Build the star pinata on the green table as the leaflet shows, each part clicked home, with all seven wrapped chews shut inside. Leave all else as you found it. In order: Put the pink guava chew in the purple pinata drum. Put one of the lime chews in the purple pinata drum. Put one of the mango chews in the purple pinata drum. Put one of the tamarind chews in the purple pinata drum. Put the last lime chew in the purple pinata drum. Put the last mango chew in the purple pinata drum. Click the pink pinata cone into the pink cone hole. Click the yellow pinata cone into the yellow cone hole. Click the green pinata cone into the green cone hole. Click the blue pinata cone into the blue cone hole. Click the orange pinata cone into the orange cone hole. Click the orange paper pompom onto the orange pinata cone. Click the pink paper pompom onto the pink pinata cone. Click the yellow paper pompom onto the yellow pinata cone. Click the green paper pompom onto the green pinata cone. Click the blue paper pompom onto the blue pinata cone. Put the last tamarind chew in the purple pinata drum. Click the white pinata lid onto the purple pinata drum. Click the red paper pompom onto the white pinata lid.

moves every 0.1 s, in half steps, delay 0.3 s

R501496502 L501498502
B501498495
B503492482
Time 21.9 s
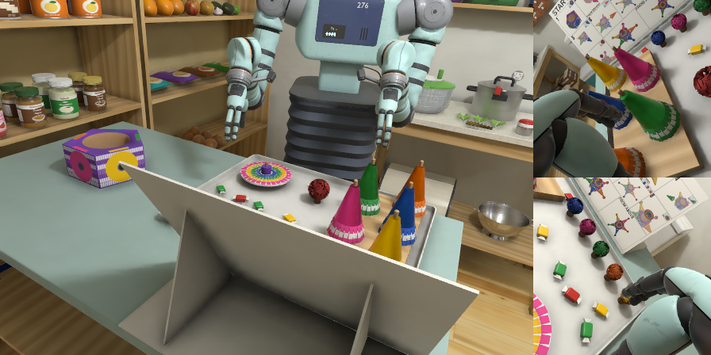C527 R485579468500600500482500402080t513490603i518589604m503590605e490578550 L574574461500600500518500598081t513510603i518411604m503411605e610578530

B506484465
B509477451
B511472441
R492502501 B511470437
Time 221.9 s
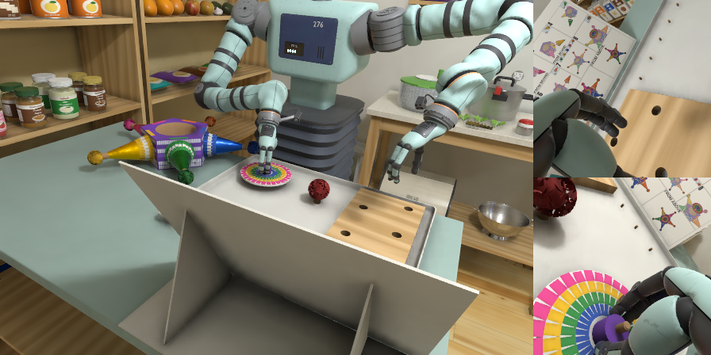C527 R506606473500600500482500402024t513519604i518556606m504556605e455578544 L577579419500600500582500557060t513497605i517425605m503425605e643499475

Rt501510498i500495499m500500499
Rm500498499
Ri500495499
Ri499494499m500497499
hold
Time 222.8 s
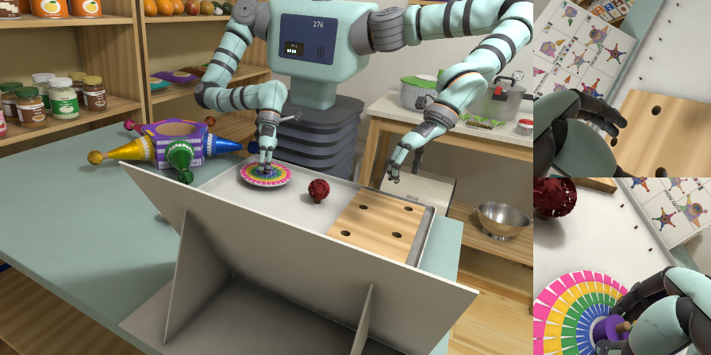C527 R506606473500600500482500402022t513520604i518555605m503555605e455578544 L577579419500600500582500557060t513497605i517425605m503425605e643499475

hold
hold
R500492503i499494498
R500482503t501510498i499493498
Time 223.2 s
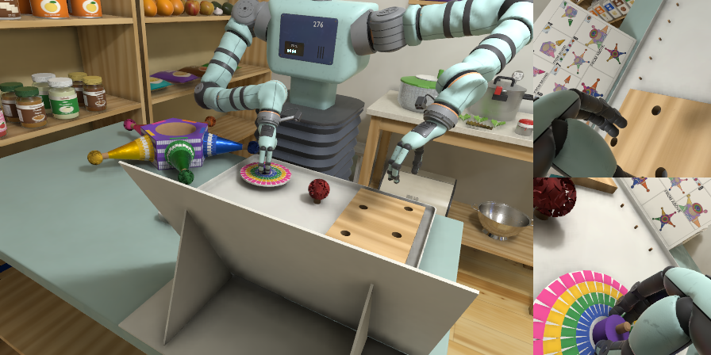C527 R506606473500600500482500402022t513520604i518554605m503555605e455577544 L577579419500600500582500557060t513497605i517425605m503425605e643499475

R500470503
R496462505m500497499
R485450510e491490494
R471438515
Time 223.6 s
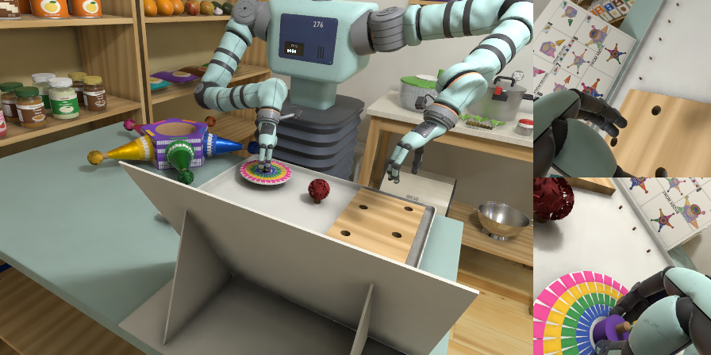C527 R506604473500600500482500402022t513520604i517554605m503555605e455577544 L577579419500600500582500557060t513497605i517425605m503425605e643499475

R450436526
R428440536
R415446542
R412454545e435482543
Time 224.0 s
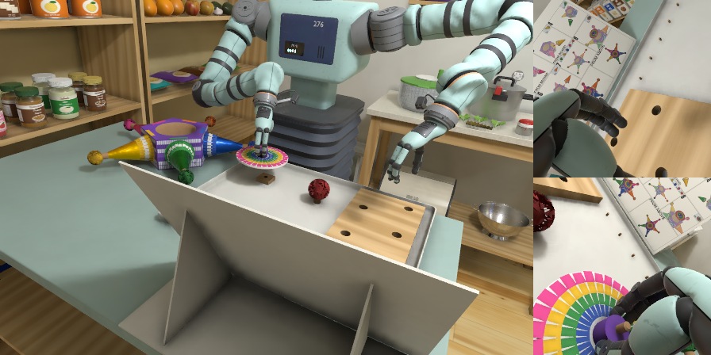C527 R502592475500600500482500402022t513520604i517554605m503555605e454576544 L577579419500600500582500557060t513497605i517425605m503425605e643499475

R408464547
R406474547
R404482548500500500500
R402488549
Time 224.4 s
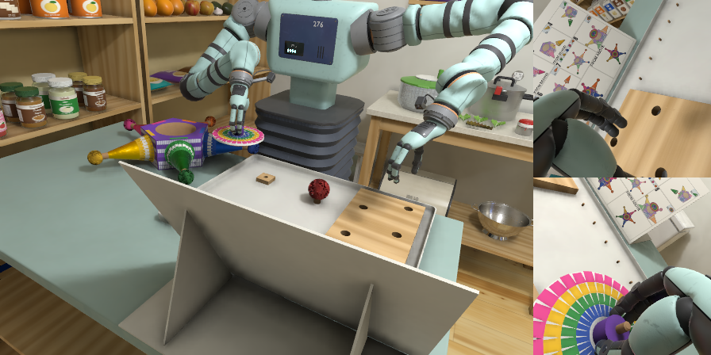C527 R483582484500600500482500402022t513520604i517554605m503555605e442573552 L577579420500600500582500557060t513497605i517425605m503425605e643499475

R401490550e458478593
R402492549e469480592
R407492548e476478588
R410496546e484478582
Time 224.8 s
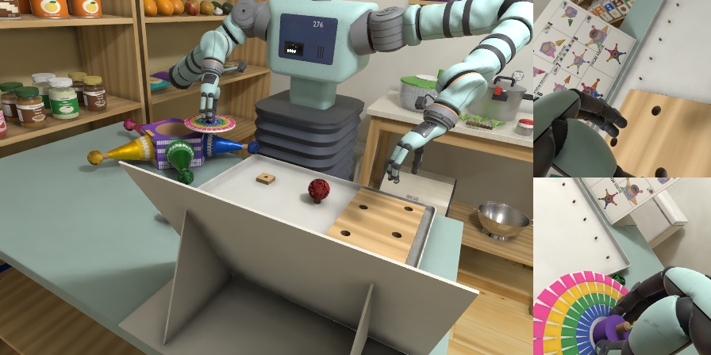C527 R462579494501600499483500402022t513520604i517554605m503555605e429568569 L577579419500600500582500557060t513497605i517425605m503425605e643499475

R426508537e498490567
R448520527
R471528515
R490528507
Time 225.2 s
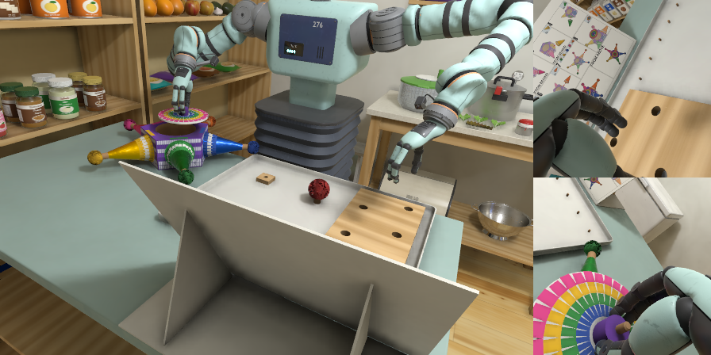C527 R442578504501600500483500401022t513520604i517554605m503555605e424564589 L577579420500600500582500557060t513497605i517425605m503425605e643499475

R500516503
hold
hold
hold
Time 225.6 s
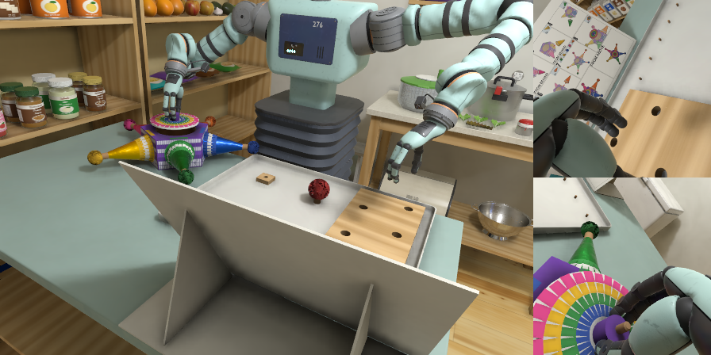C527 R437584506501600500483500402022t513520604i517554605m503555605e426565597 L577579420500600500582500557060t513497605i517425605m503425605e643499475

R501502502
R501506502
R501506502499500498500
R502504503
R502504503t500510498
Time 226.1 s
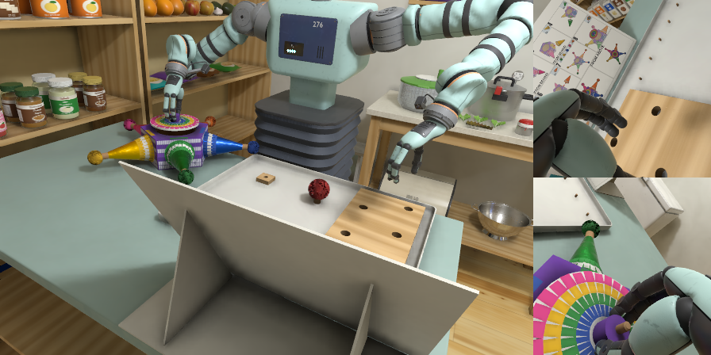C527 R437585506500600500483500402022t513520604i517554605m503555605e427566597 L577579420500600500582500557060t513497605i517425605m503425605e643499475

R501506502
R501506502
R501504502
R500504503
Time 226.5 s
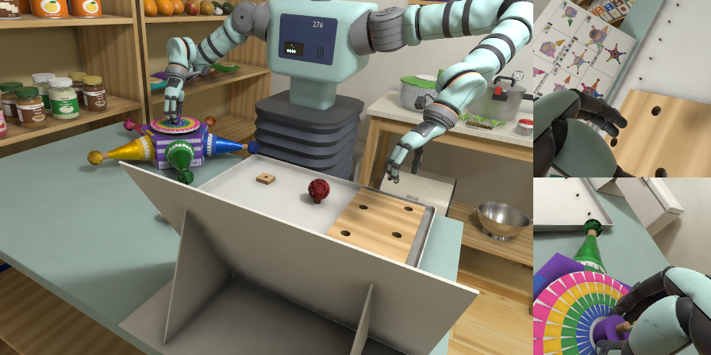C527 R437586506501600499483500402022t513520604i517554605m503555605e428567598 L577579420500600500582500557060t513497605i517425605m503425605e643499475

R500504503
hold
hold
hold
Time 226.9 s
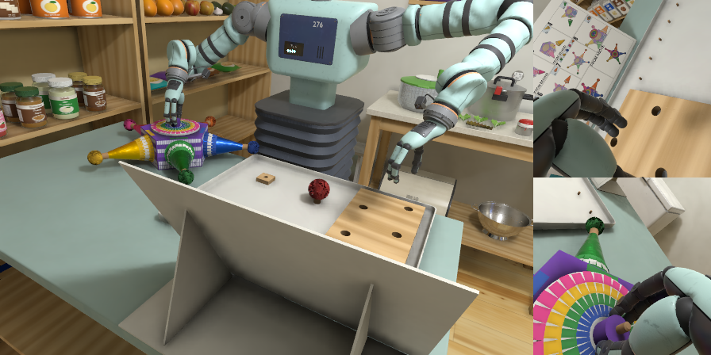C527 R437588506501600499483500402022t512520604i517554605m503555605e428568598 L577579420500600500582500557060t513497605i517425605m503425605e643499475

R500508503t501513497i500491497
R500518503t501514497i500490497
R500520503m501496500
R500520503
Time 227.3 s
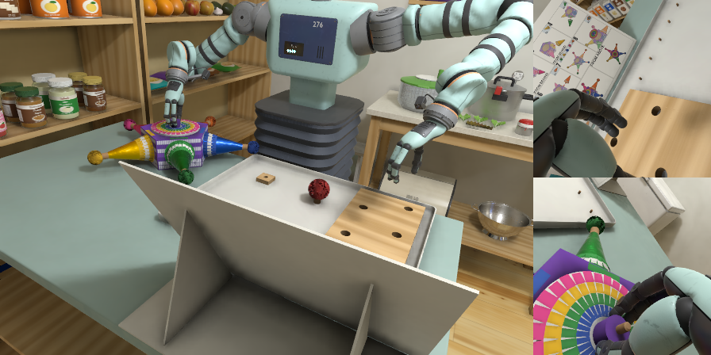C527 R437589506501600499483500402022t512520604i517554605m503555605e429568598 L577579420500600500582500557060t513497605i517425605m503425605e643499475

R498518501t502514497i499492498m500495499
hold
hold
R497516502
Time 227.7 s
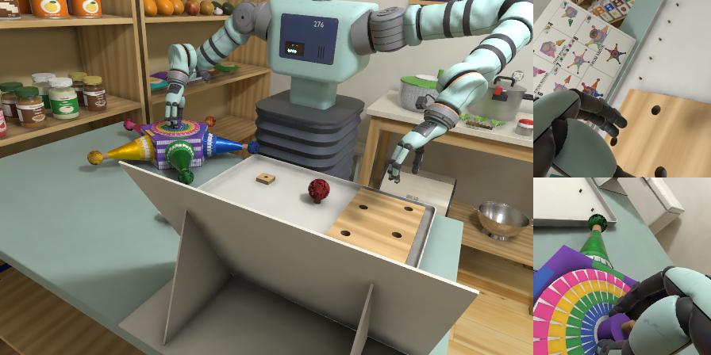C527 R437591506501600499482499402021t512521604i518553605m503555605e430569599 L577579420500600499582500557060t513497605i517425605m503425605e643499475

Rt501510498i500494499m501497499
Rt500503500i500498500m500499500
R497514502t500499500i500501500m500501500
R497512502t500498500i500501500m500501500
R497510502t500497500i500502500m500502500
R497506502t500497500i500503500m500503500
R497500502t500493501i500509501m500509501
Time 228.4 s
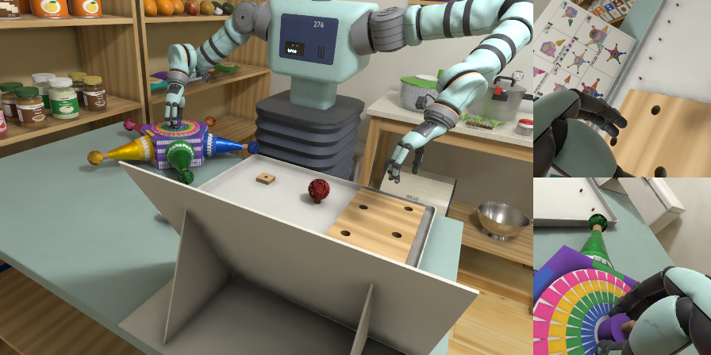C527 R437591506501600499483499402022t512520604i518554605m503555605e430569599 L577579420500600499582500557060t513497605i517425605m503425605e643499475

R497492502t500486501i499517501m500516501e503502498
R500482503t500478500i499524499m501520500
R501466502t500481500i500521499m501519499
R504452502t500490500i500511500m500511500
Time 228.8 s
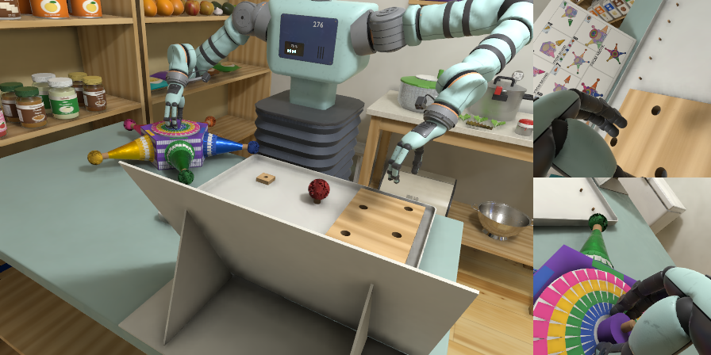C527 R437591506501600500483500402031t512516604i518559605m503561605e429569599 L577579420500600500582500557060t513497605i517425605m503425605e643499475

R520444493t500498500
R538446481i500499500
R561470465m500499500
R578496455e510520417
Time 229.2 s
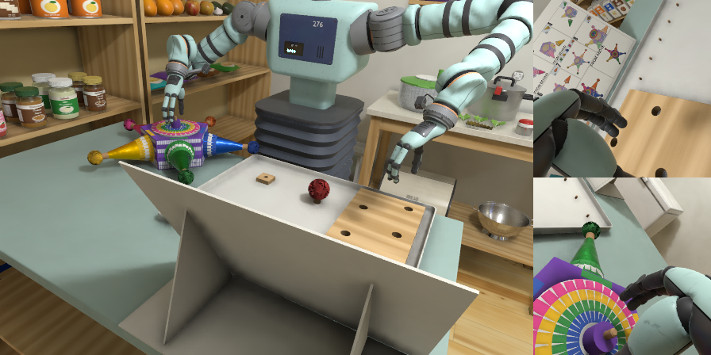C527 R438583506501600499482499402073t512496604i517582605m503582605e427566597 L577579420500600499582500557060t513497605i517425605m503425605e643499475

R588506451e524530412
R590508451e530526411
R589508452e538522412
R589508452e545522415
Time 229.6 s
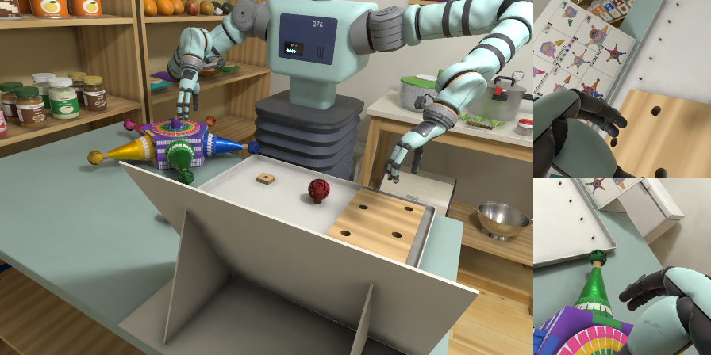C527 R452579497501600500482500402071t512498605i517581605m503581605e425565583 L577579419500600500582500557060t513497605i517425605m503425605e643499475

R589506452e551518416
R589506452
R587508454
R587508454
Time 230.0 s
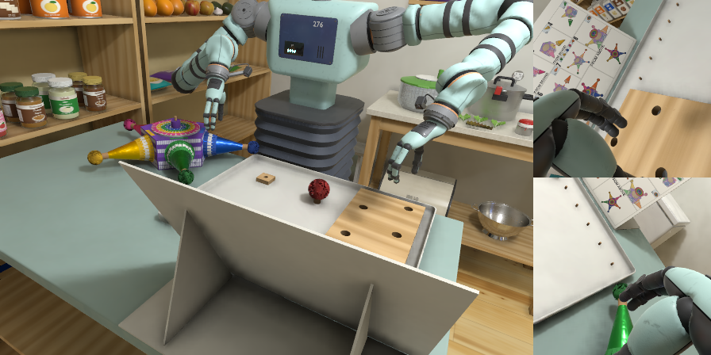C527 R472581486501600500482500402071t512498605i517581605m503581605e433570563 L577579419500600499582500557060t513497605i517425605m503425605e643499475

R587508454500500500500
R587508454
R589506452e543468433
R587506454e528444424
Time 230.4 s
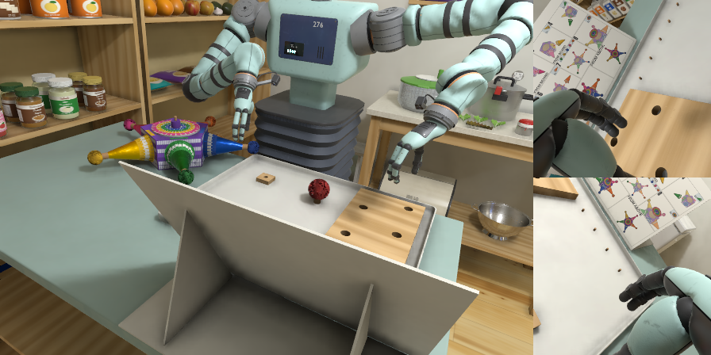C527 R492583474500600500482500402071t512497604i517581605m503581605e445573546 L577579419500600500582500557060t513497605i517425605m503425605e643499475

R584508453e542452434
R585508450
R586506452
R587508454e564450448
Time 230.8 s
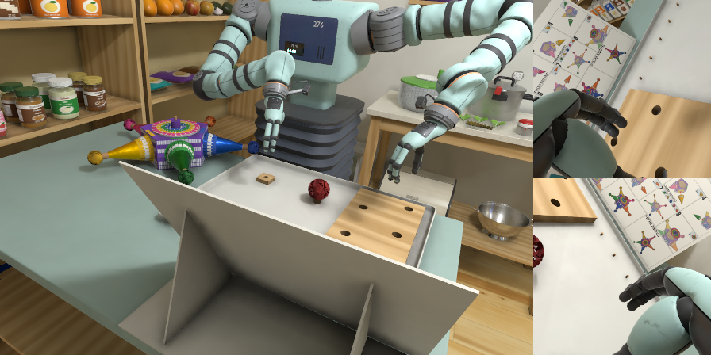C527 R511586463499600501482500402071t512497604i517581605m503581605e457566530 L577579419500600500582500557060t513497605i517425605m503425605e643499475

R582512457e553426443
R570514461499498498500e553426453
R545522473e540448470
R521530488e521472485
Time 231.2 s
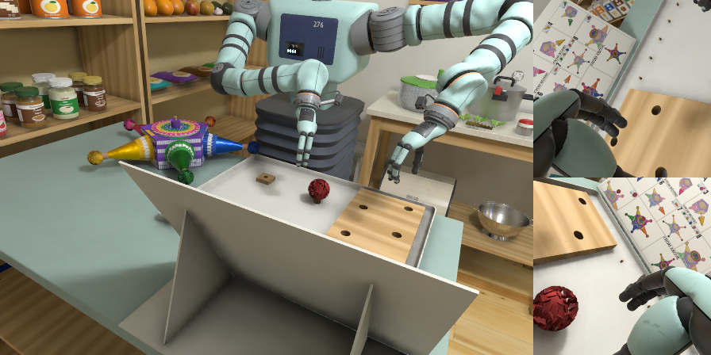C527 R531588452499600501482501402071t512497604i517581605m503581605e472558518 L577579419500600500582500557060t513497605i517425605m503425605e643499475

R505520497e508490494
R498504501499500498500
hold
R500496503
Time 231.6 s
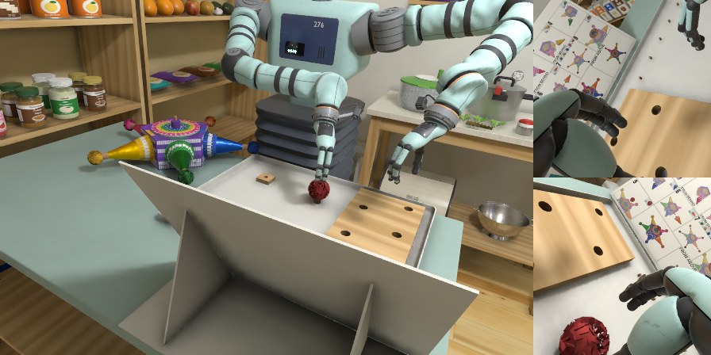C527 R540594447499600501483500401071t512497604i517581605m503581605e480546511 L577579419500600500582500557060t513497605i517425605m503425605e643499475

R500498503t501503500i500496500m500497500
R500508503t501505500i500493500m500495500e504498499
R501520504m500495500e504496499
R499524506499500498500t500505500i500493500m500495500e504492495
R498528504t500505500i500493500m500495500e504490495
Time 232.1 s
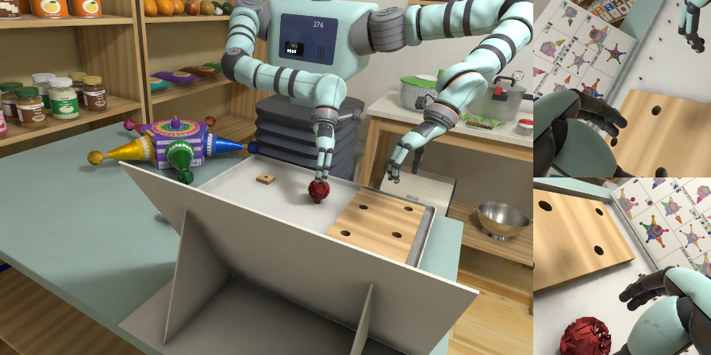C527 R540595447500600500483500401069t512498605i517580605m503580605e481546511 L577579419500600500582500557060t513497605i517425605m503425605e643499475

R498526504t500505500i500494500m500495500e507492495
R500520503t500504500i500494500m500495500e508494497
R500516503t500504500i500495500m500495500e509494499
R500512503t500499500i500500501m500495500e508494497
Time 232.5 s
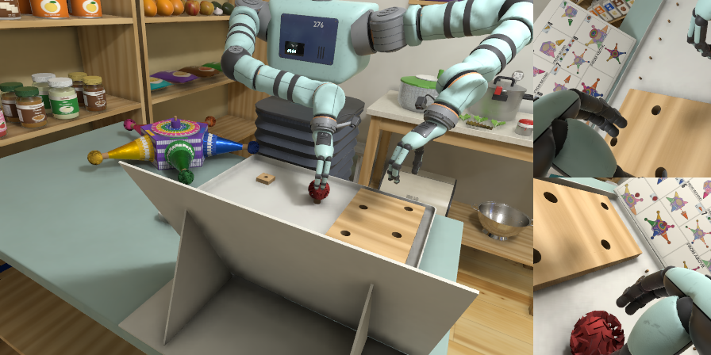C527 R540601447500600500483500401055t513504605i517571605m503574605e481545510 L577579419500600500582500557060t513497605i517425605m503425605e643499475

Rm500495500e506496498
Rt500504500i500497500m500500499
Rt500509500i500494499m500500499
R498498504i500495499
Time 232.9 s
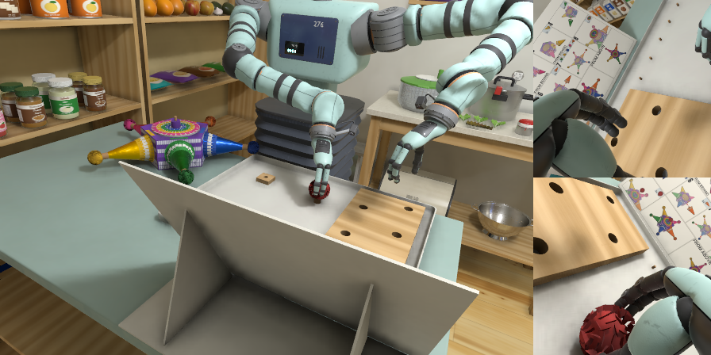C527 R540605447500600500483500401049t513506605i517568605m503568605e482543510 L577579419500600500582500557060t513497605i517425605m503425605e643499475

Rm500499500
hold
R500496503
Rm500498500
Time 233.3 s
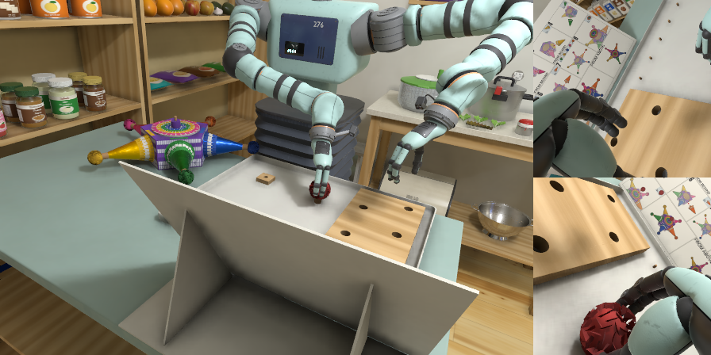C527 R540606447500600500483500401048t513507605i518567605m503568605e482543510 L577579419500600500582500557060t513497605i517425605m503425605e643499475

hold
R500490503
R500482503
R500470503e497476492
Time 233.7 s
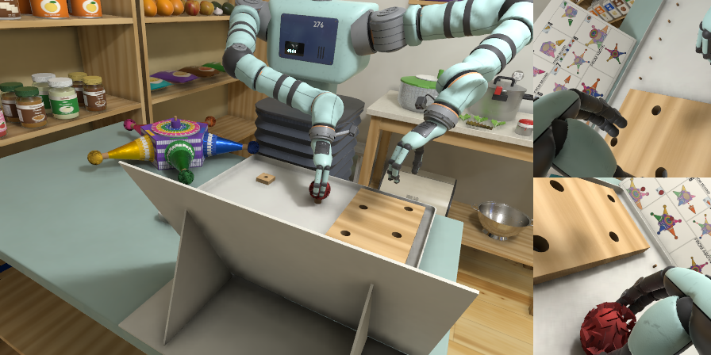C527 R540605447500600500483500401048t512507605i518567605m503568605e482543510 L577579419500600500582500557060t513497605i517425605m503425605e643499475

R496462505e494460487
R485454510e478460489
R471450521e457478498
R445458533e431490507
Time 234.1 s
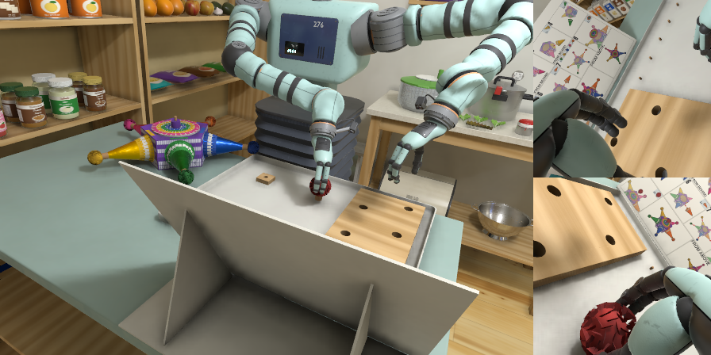C527 R540602447500600500483500401047t512507605i518567605m503568605e481540509 L577579419500600500582500557060t513497605i517425605m503425605e643499475

R423466544
R415472552
R413472554502502499500
R415474552
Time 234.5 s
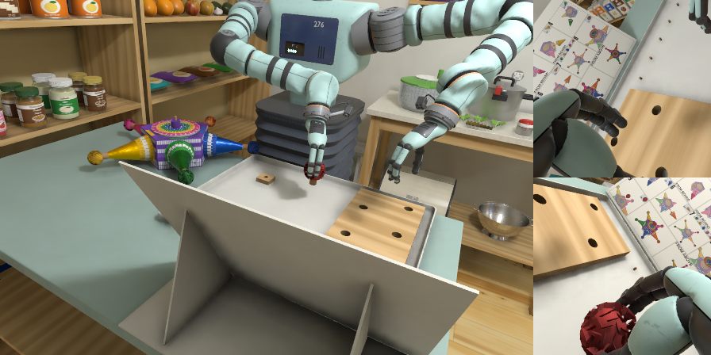C527 R533593451500600499483499401047t512507605i518567605m503568605e471534509 L577579419500600500582500557060t513497605i517425605m503425605e643499475

R415474550
R413472551
R412472552e420470553
R413474554
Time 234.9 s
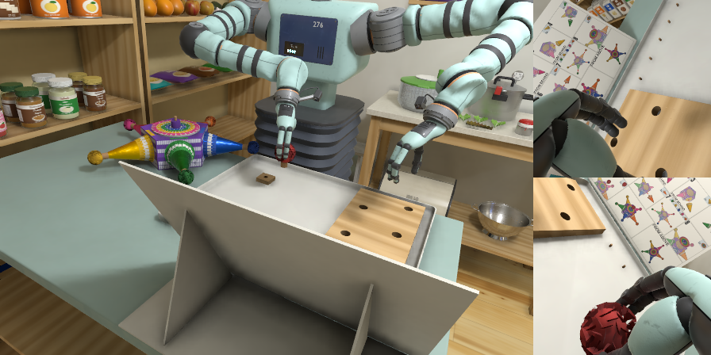C527 R514587462501600499482499402047t512507605i518567605m503568605e450531515 L577579419500600500582500557060t513497605i517425605m503425605e643499475

R415474552
R413472551
R412472552
R413474554
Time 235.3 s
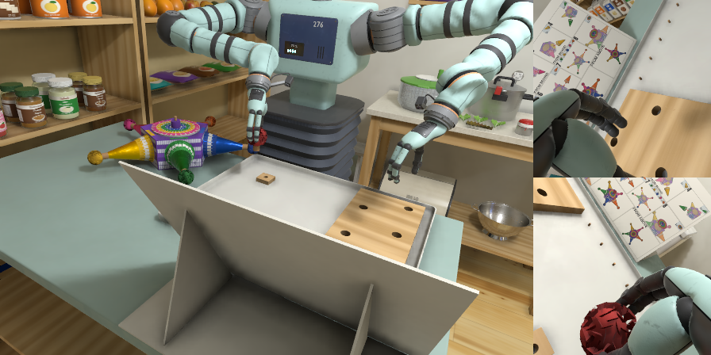C527 R496581472501600499482499402047t512507605i518567605m503568605e432526527 L577579419500600500582500557060t513497605i517425605m503425605e643499475

R413474554
R413472551
R413472551
R413472551
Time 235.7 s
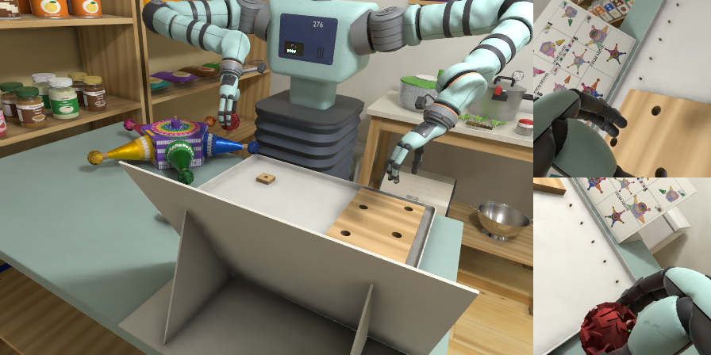C527 R477576483501600499482500402047t512507605i518567605m503568605e417520546 L577579419500600500582500557060t513497605i517425605m503425605e643499475

R413474551
R418474550t502507500
R423478547
R434490539500500500500
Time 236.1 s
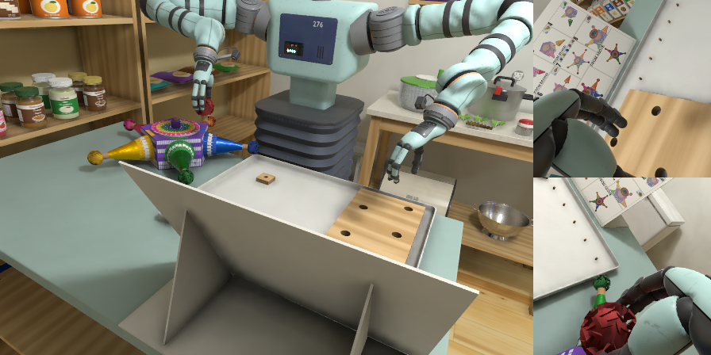C527 R458570494501600499482500402047t512507605i518567605m503568605e410512570 L577579420500600500582500557060t513497605i517425605m503425605e643499475

R450506530
R471518518
R489522508
R498514504t499507500
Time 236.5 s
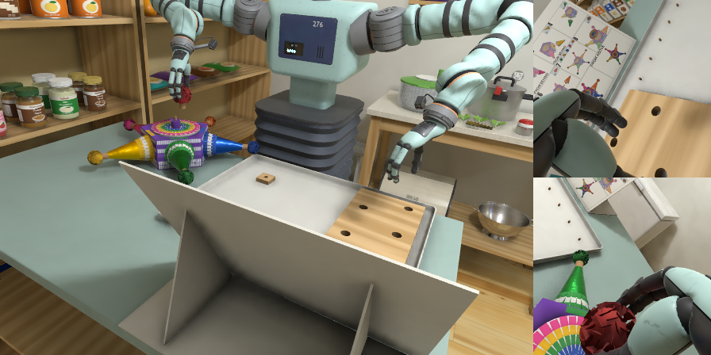C527 R441566504501600499482500402047t514507605i518567605m503567605e410505591 L577579420500600499582500557060t513497605i517425605m503425605e643499475

hold
hold
hold
hold
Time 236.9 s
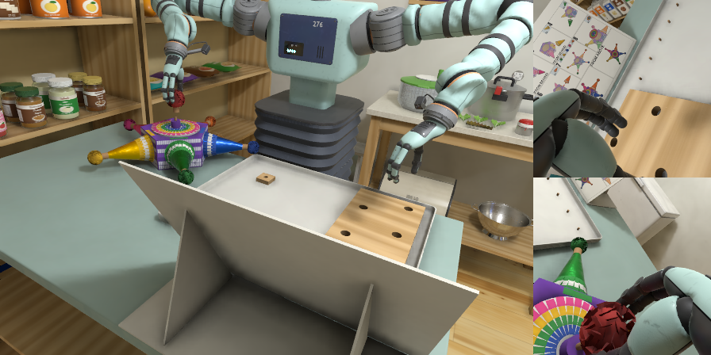C527 R437571506501600500482500402048t514507605i518567605m503567605e411506594 L577579419500600500582500557060t513497605i517425605m503425605e643499475

R498502501501500502500
R497506500503500505500
R498506501503500505500
R498506501502500503500
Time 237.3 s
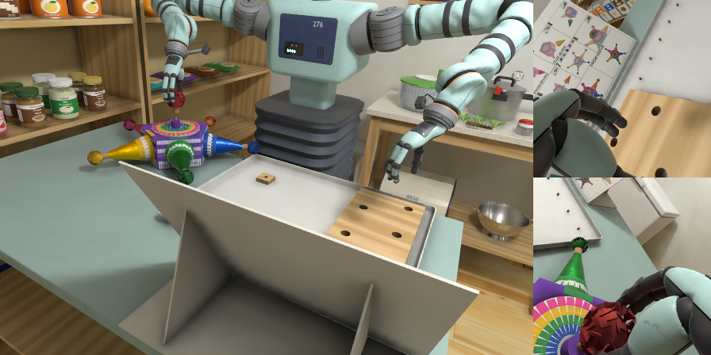C527 R438571506501600500482500402048t513507605i518567605m503567605e411506594 L577579420500600499582500557060t513497605i517425605m503425605e643499475

R500504503
R501502502
R501504502
R500504503
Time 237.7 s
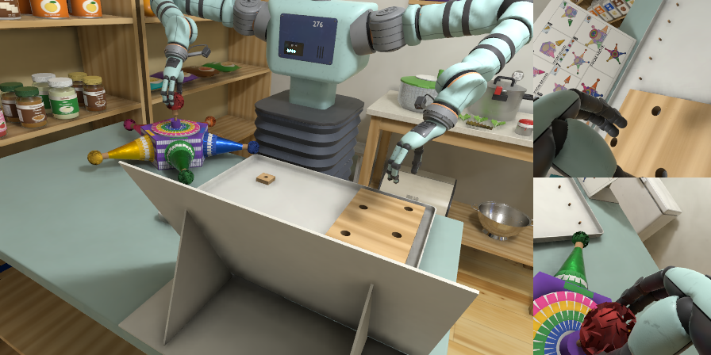C527 R437572506498600502482502402048t513507605i518567605m503567605e410507592 L577579419500600500582500557060t513497605i517425605m503425605e643499475

R500504503
R501504502e499498496
R501504502
hold
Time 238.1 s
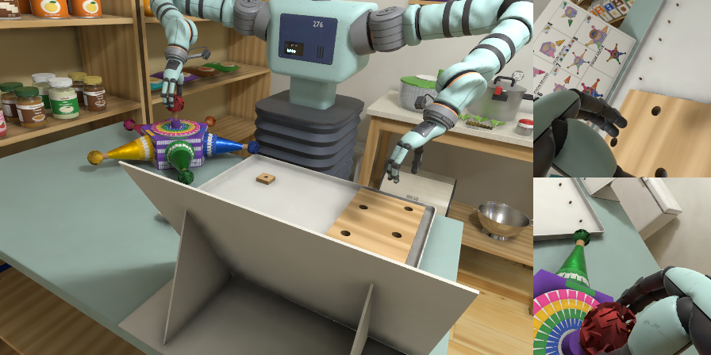C527 R437574506498600502482502402048t513507605i518567605m503567605e410507592 L577579420500600499582500557060t513497605i517425605m503425605e643499475

hold
hold
R501508502t501512499i500492500m501498500
R501518502t501515498i500490499m501496499
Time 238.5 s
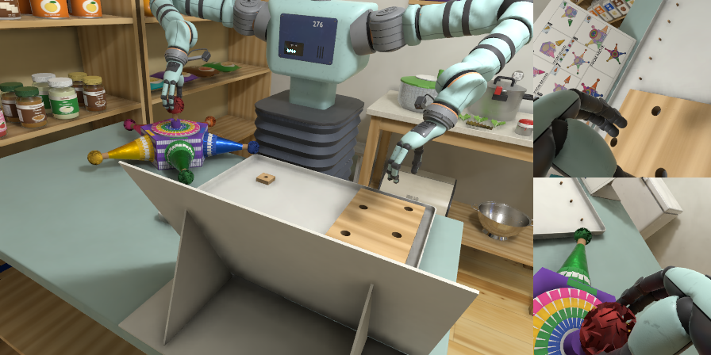C527 R437575506498600502482502402048t513507605i518567605m503567605e410507592 L577579420500600500582500557060t513497605i517425605m503425605e643499475

R500518503
R500512503t501515498i499489498
R500510503t501516499i499490499m500496500
hold
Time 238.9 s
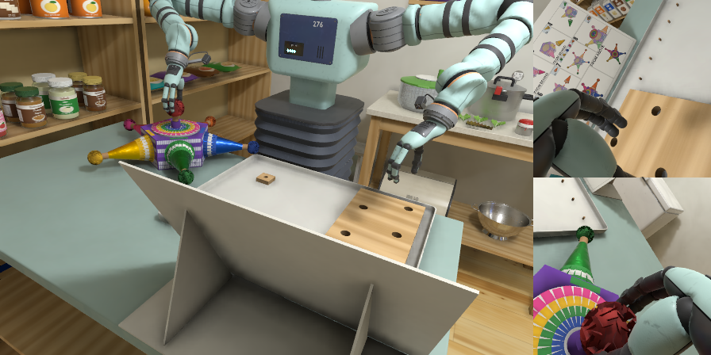C527 R437577506498600502482502402047t513508604i518567605m504567605e410509591 L577579420500600499582500557060t513497605i517425605m503425605e643499475

R500508503
hold
Rt502512499i500493499m500497500
R500504503t501504500i500497500m500499500
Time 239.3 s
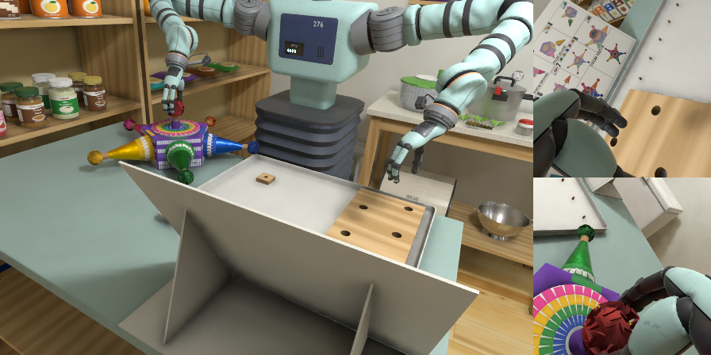C527 R437578506498600502482501402047t512507604i517567605m504567605e410509591 L577579420500600499582500557060t513497605i517425605m503425605e643499475

R500502503t500499500i500501500m500501500
R500500503t500499500i500501500
R501496502t500498500i500502500m500502500
R502490503t500498500i500502500m500503500
R501484504t500495500i500507500m500507500
R500470503t500491500i500512500m500512500
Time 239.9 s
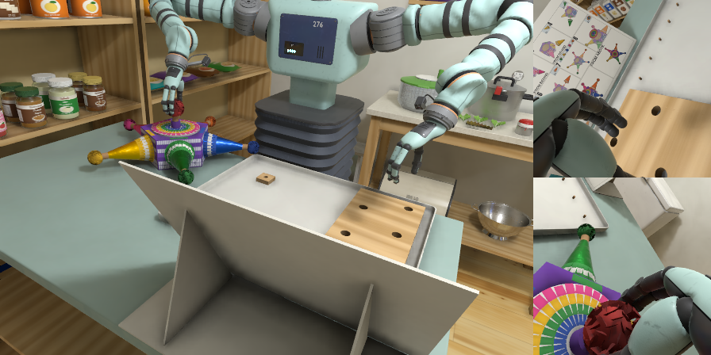C527 R437579506498600502482502402050t512505604i517568605m503568605e410509591 L577579419500600500582500557060t513497605i517425605m503425605e643499475

R500452503t501487499i500516500m500516500
R495432503t501489499m500514500
R482420510t501494499i500507499
R455438527
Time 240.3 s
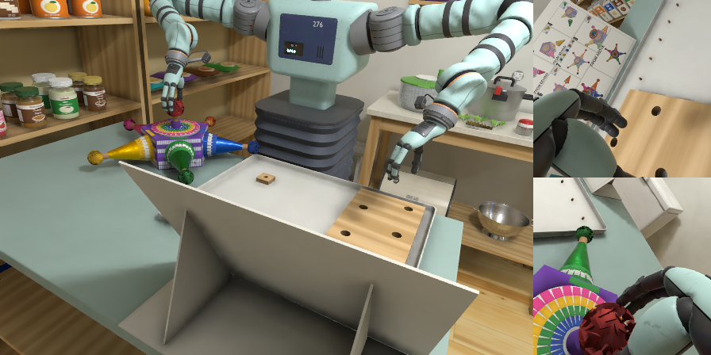C527 R437575506498600502482502402062t512500604i518575606m503575605e410508592 L577579420500600499582500557060t513497605i517425605m503425605e643499475

R427462542
R414474548
R417478546
R432482535
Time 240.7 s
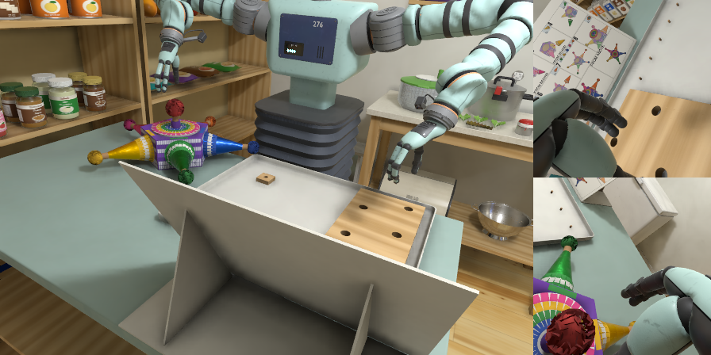C527 R432561509498600502482502402080t513490603i518588605m503589605e413500599 L577579419500600500582500557060t513497605i517425605m503425605e643499475

R450486526
R474492516
hold
R501496502
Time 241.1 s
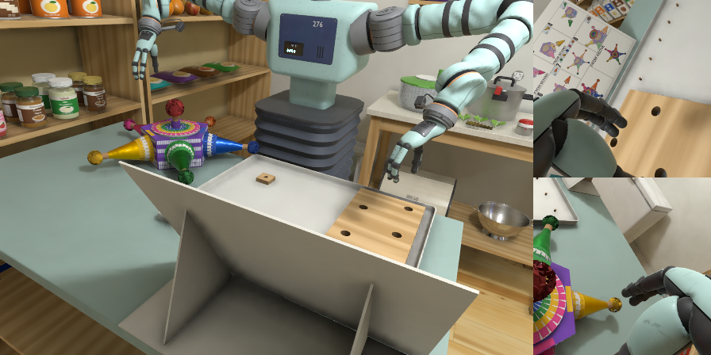C527 R415557518498600502482501402080t513490603i518589604m503589605e419495611 L577579420500600499582500557060t513497605i517425605m503425605e643499475

hold
hold
hold
hold
